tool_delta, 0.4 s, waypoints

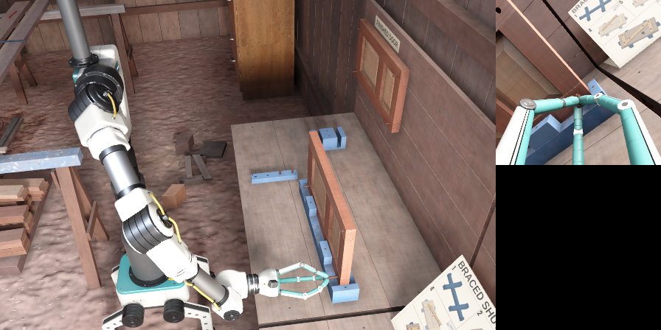R 170 1142 886, 99 7 12, -3 94 -34, 2, tips 0 -6 198, 6 3 199, -9 5 199. Base. Camera 1972, -3 62 79, 100 5 0

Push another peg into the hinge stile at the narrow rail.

R500499514500501499498t500507497i486494494m516492493 B500500500
